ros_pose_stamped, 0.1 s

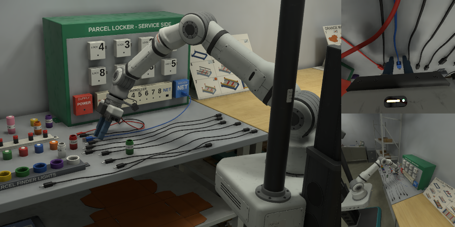R 555 492 16, -11 46 -88, -97 -23 0, 24. Base. Camera -940 721 618, 90 -30 -33, -31 -95 2
pose: {position: {x: 0.5553, y: 0.4918, z: 0.0163}, orientation: {x: -0.762, y: 0.600, z: 0.190, w: 0.150}}
gripper: {position: 0.0238}
base: {forward: 0.0000, left: 0.0000, turn_left: 0.000}

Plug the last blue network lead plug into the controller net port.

pose: {position: {x: 0.5542, y: 0.4947, z: 0.0160}, orientation: {x: -0.762, y: 0.600, z: 0.190, w: 0.151}}
